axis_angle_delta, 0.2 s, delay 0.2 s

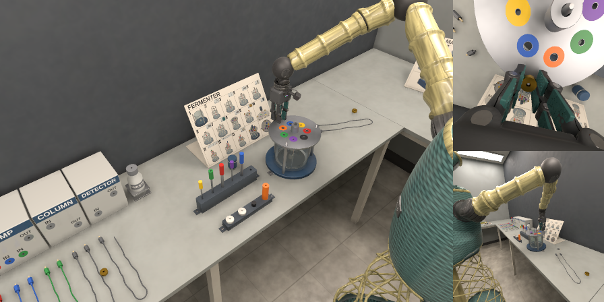R 636 -505 200, 0 1 -100, 47 88 1, 22. Base. Camera 426 694 1112, 26 -68 -68, -94 -33 -3

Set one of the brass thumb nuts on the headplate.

position: 0.1 -0.2 -0.1; rotation: -0.01 0.00 -1.00 49.1; gripper: 0.0
base: 0.0 0.0 0.0
